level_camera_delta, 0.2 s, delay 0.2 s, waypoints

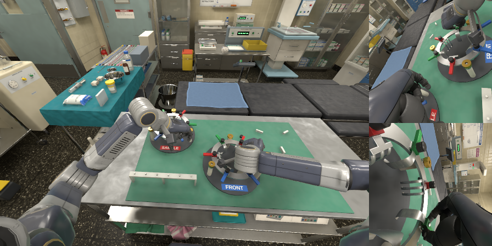R 314 525 346, 63 77 0, 8 -7 99, 5, tips 15 33 124, 16 61 125, 6 45 63, -11 43 56, -22 42 50. L -16 455 362, 0 100 0, -82 0 -58, 47, tips 15 -4 125, 15 -89 126, 6 -44 74, -10 -40 66, -21 -39 60. Base. Camera 633, 0 68 73, 100 0 0

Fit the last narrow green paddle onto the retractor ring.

R500503500500500500511t501491500i500508500m500498503r500500503l500498503 L501500500500500500501t500501500i500500500m500500500r500500500l500500500 B500499501
